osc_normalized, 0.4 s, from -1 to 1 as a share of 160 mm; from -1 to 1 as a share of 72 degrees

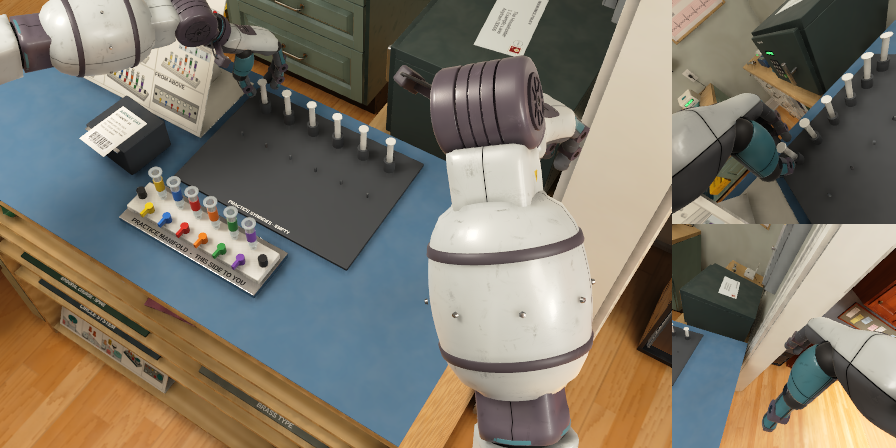R 792 -155 492, 0 0 -100, 100 0 0, 119, tips 21 -14 152, 30 130 154, 6 130 155. L 882 529 90, 0 0 -100, -100 4 0, 29, tips 21 -33 153, 34 -83 155, 9 -83 154. Base. Camera 285 -440 1189, 36 44 -82, 76 -65 -2

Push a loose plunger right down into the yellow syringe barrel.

[0.000, 0.000, 0.000, 0.000, 0.000, 0.000, -1.00, 0.000, 0.000, 0.000, 0.000, 0.000, 0.000, 0.000, 0.000, 0.000, 0.000, 0.000, 0.000, 0.000, 0.000, 0.000, 0.71, 0.000, -0.030, -0.001, 0.000, 0.043, 0.000, 0.001, 0.042, 0.003, 0.000, 0.000, 0.000]
